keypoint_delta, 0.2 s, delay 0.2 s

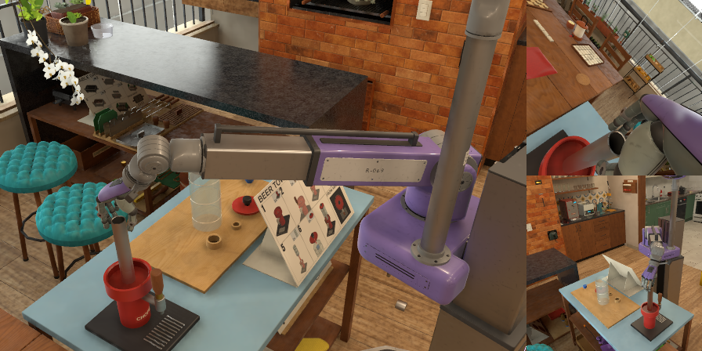R -334 764 963, 1 100 1, -96 1 28, 43, tips 15 18 122, 22 76 123, 3 76 123, -13 72 120, -28 74 108. Base. Camera 1096, 0 54 84, 100 -1 0

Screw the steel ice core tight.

R503499502496501546498500447t500499500i499501500m500501500r500506500l500506499 B500500500
